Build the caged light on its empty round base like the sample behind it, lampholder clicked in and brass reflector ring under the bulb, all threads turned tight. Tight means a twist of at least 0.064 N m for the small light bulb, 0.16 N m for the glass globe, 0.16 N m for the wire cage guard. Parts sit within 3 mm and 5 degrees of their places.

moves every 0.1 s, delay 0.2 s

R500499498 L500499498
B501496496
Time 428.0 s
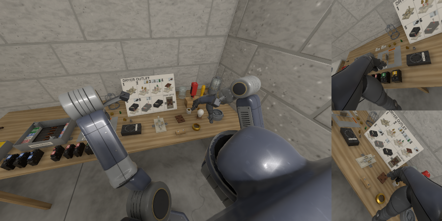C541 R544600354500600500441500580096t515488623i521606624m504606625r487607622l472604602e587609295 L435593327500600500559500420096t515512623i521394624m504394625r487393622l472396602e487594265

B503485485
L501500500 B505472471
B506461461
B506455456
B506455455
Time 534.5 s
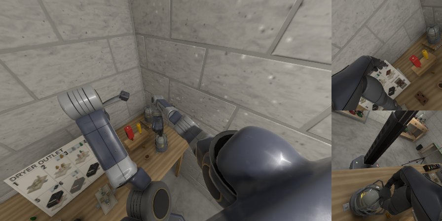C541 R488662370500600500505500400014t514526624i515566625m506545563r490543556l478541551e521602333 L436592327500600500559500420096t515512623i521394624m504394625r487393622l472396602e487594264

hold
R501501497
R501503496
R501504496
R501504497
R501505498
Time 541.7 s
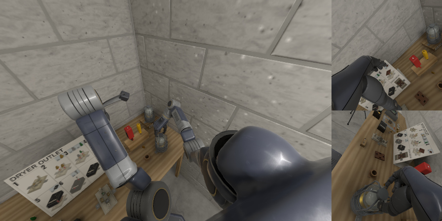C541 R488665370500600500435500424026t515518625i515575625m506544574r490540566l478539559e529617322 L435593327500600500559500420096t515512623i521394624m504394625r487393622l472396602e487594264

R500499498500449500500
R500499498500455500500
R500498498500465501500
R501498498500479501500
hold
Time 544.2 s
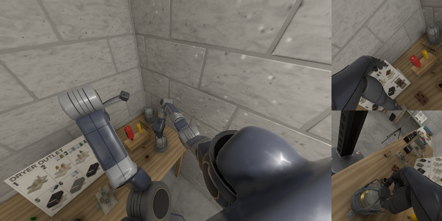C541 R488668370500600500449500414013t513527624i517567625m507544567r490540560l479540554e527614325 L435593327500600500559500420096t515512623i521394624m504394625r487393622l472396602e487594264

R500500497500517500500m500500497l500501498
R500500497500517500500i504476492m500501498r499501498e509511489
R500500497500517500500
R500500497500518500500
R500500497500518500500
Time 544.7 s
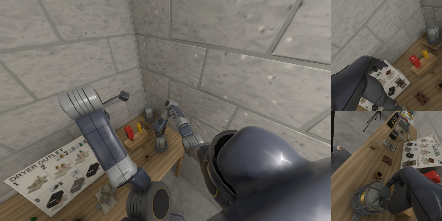C541 R488668371500600500422500438014t514527624i515567625m507545563r490542556l478541551e531621319 L435592327500600500559500420096t515512623i521394624m504394625r487393622l472396602e487594264

R500500497500519500500
R499501496500531500500
R499501496500543500500
R500500496500536500500
R499500496500524500500
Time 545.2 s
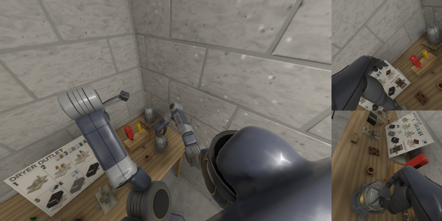C541 R488668371500600500402500478014t514526624i515566625m507545563r490542556l478541551e533630305 L435592327500600500559500420096t515512623i521394624m504394625r487393622l472396602e487594264

R499501497499519500500
R499501497499517500500
R499500496500517500500
R499500496500519499500
R498501497500532499500
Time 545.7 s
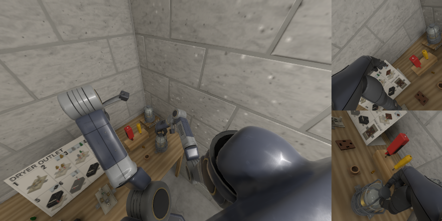C541 R489668371500600500403500523014t514527624i515567625m507545563r490542556l478541551e532634295 L435592327500600500559500420096t515512623i521394624m504394625r487393622l472396602e487594264

R498501496500545500500
R498501496500549500500
R498501497500548500500
R498501497501537500500e493501485
R498500497501524499500
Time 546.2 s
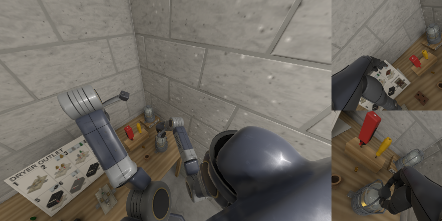C541 R489668371500600499443500582013t513527624i515567625m507545563r490542556l478541551e531638280 L435592327500600500559500420096t515512623i521394624m504394625r487393622l472396602e487594265

R498500497500517499500
R498500498500516500500e494500500
R498500497500516500500
R497500497500516499500
R497501498499524499500
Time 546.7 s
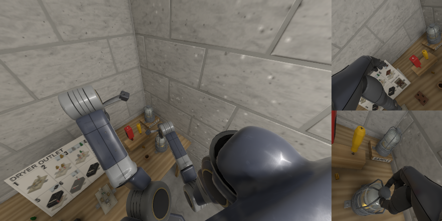C541 R489668371499600500484499599013t514527624i515567625m507545563r490542556l478541551e528638277 L435593327500600500559500420096t515512623i521394624m504394625r487393622l472396602e487594265

R497501498499538500500e483497513
R497501498500545500500
R497501498500544499500
R498501498500538499500
R498500498500531500500
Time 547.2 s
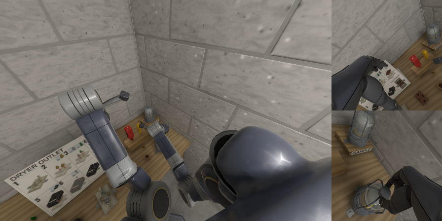C541 R489668371499600500545500589013t514527624i515567625m507545563r490542556l478541551e519636285 L435592327500600500559500420096t515512623i521394624m504394625r487393622l472396602e487594265

R498500498499523500500t508526492i504475491r500501499l500501500
R499500498499515500500
R499500498499509500500
R498500497500507499500
R498500497500507499500
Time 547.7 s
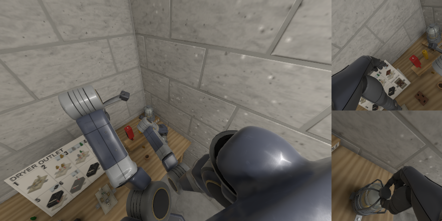C541 R489668371499600500581500559013t511527624i515567625m507545563r490543556l478542551e512632291 L436592327500600500559500420096t515512623i521394624m504394625r487393622l472396602e487594264

R499501498499507500500t511526491i504476491
R499500497499507500500
R499500497500507500500
R499500498500507500500
R499500497499507500500
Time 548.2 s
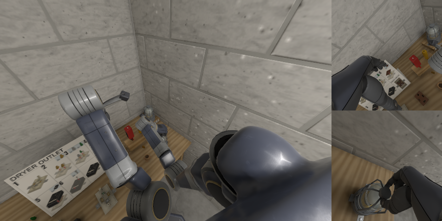C541 R489668371500600500587500550013t511527624i515567625m507545563r490543556l478542551e510631293 L436592327500600500559500420096t515512623i521394624m504394625r487393622l472396602e487594264

R499500497499507500500
R499500498500507500500
R499500498500510500500t513526491
R499500497500515500500
R499500497500516500500
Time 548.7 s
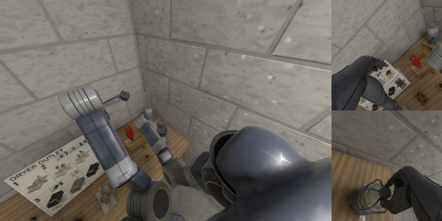C541 R489668371500600500592500539013t511528624i515567625m507545563r490543556l478542551e507629296 L436592327500600500559500420096t515512623i521394624m504394625r487393622l472396602e487594264

R500499498500496500500
Rt516526491
hold
hold
hold
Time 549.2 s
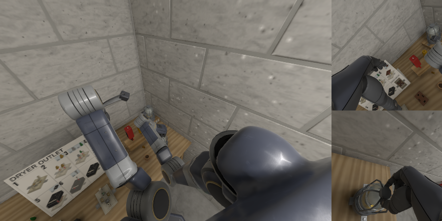C541 R489668371499600501594500535013t512527624i515567625m507545563r490543556l478542551e507629296 L436592327500600500559500420096t515512623i521394624m504394625r487393622l472396602e487594264

R499500498500510500500
R500501498500518500500
R500501498500520500500t516527491
R500501497499520500500
R500501496499513500500
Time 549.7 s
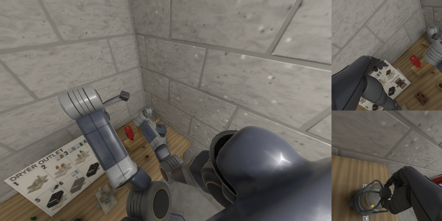C541 R489668371499600501599500517013t507528624i517567625m507545563r490543556l478542551e503626299 L436592327500600500559500420096t515512623i521394624m504394625r487393622l472396602e487594264

hold
hold
R500499498500500500500
hold
hold
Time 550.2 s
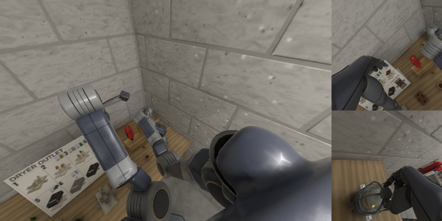C541 R489668371500600501600500510012t505528623i518567625m507545563r490543556l478542551e502624300 L436592327500600500559500420096t515512623i521394624m504394625r487393622l472396602e487594264

hold
R500499499500500500500
hold
hold
hold
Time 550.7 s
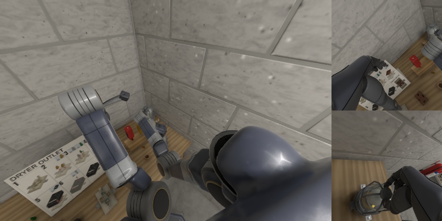C541 R489668372499600501599500512012t505528623i517567625m507545563r490543556l478542551e502625300 L436592327500600500559500420096t515512623i521394624m504394625r487393622l472396602e487594264

R500499498t519526491
R500500497t511512498i500489497
R500501495499498499500t500499500i500501500
R500501495499496499500t500498500i500502500
R500500496t500497500i500503500
R500492496500501500500t500496500i499504500
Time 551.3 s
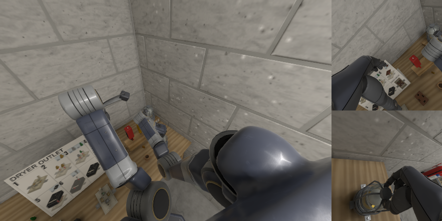C541 R489668371500600501599500516015t505526623i518568625m507545563r490543556l478542551e503626299 L436592327500600500559500420096t515512623i521394624m504394625r487393622l472396602e487594264

R501481496500499500500t501497500i499503500m500500501r500500501
R502471494500486500500t504489500i498512500m500499505r500499504l501498503
R502465492500472500500t507495501i498506500m500498507l500499503
R505465487500466500500t507491501i498508500m500499507r500498507l500499504
R508468481500465500500t505496501i499502500m500500506r500499505l500499502
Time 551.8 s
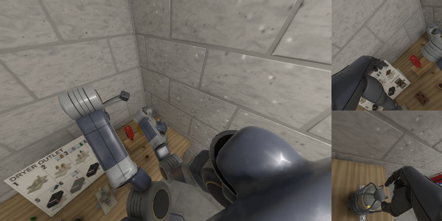C541 R489657369500600501593500537028t509518624i516578625m507543567r490542559l478541553e507629296 L436592327500600500559500420096t515512623i521394624m504394625r487393622l472396602e487594264

R510475475500464499500t503495500i500503500r500500504l501498504
R512480470500464499500t502497500i500502500r500500502
R513484467500465499500t501496500i500503500m500500501r500500502l501499503
R513487467500467500500t501497500i500503500
R510491474500474500500
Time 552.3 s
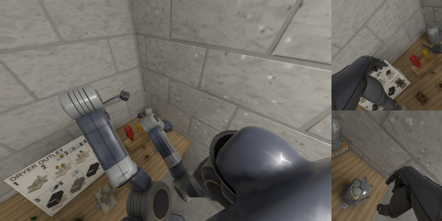C541 R496643354500600500543500590037t514511624i515582625m507543574r490541565l479539558e523637281 L436592327500600500559500420096t515512623i521394624m504394625r487393622l472396602e487594265

R507494482500482499500l500500501
R503497490499491499500
hold
R499499500500500500500
R500499499
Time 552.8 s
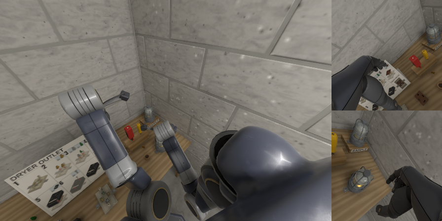C541 R498641348500600500521500598039t515510624i515584625m507543574r490541566l479539559e530638273 L435592328500600500559500420096t515512623i521394624m504394625r487393622l472396602e487594265

hold
hold
hold
hold
hold
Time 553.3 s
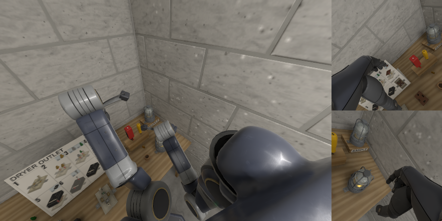C541 R499641348500600500521500598039t515510624i515584625m507543574r490541566l479539559e530638273 L436592327500600500559500420096t515512623i521394624m504394625r487393622l472396602e487594265

hold
hold
hold
hold
hold
hold
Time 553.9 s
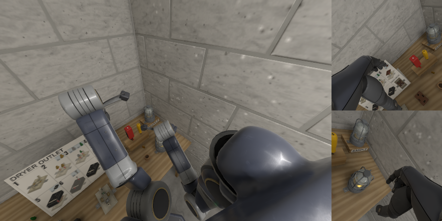C541 R499641348500600500521500598039t515510624i515584625m507543574r490541566l479539559e530638273 L436592327500600500559500420096t515512623i521394624m504394625r487393622l472396602e487594265

hold
hold
hold
hold
hold
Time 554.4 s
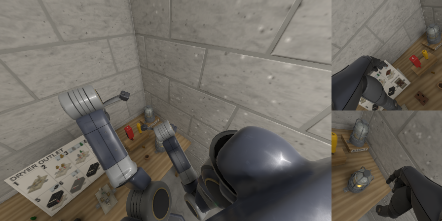C541 R499641348500600500521500598039t515510624i515584625m507543574r490541566l479539559e530638273 L436592327500600500559500420096t515512623i521394624m504394625r487393622l472396602e487594265

done
